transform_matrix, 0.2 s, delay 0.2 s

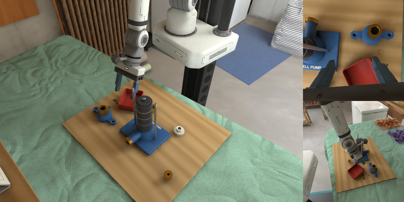R 492 146 922, 39 12 -91, 29 -96 -1, 71. Camera 814 734 1538, -43 -56 -71, -79 61 0
matrix: 0.873 0.290 0.391 0.492 0.262 -0.957 0.123 0.146 0.410 -0.005 -0.912 0.922; gripper: 0.071

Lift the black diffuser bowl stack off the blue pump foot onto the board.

matrix: 0.769 0.156 0.619 0.445 0.117 -0.988 0.104 0.186 0.628 -0.008 -0.778 0.912
